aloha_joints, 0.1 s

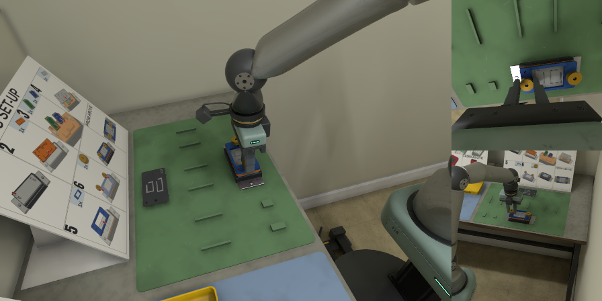R joints 28 16 4 108 -1 56 159, 457 -196 50, 0 0 -100, -6 -100 0, 25. Torso joints 402. Camera 596 238 498, -15 -73 -67, -97 26 -6
[0.496, 0.282, 0.066, 1.888, -0.018, 0.971, 2.777, 0.23, 0.402]

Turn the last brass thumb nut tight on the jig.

[0.532, 0.281, 0.108, 1.887, -0.032, 0.975, 2.480, 0.36, 0.402]
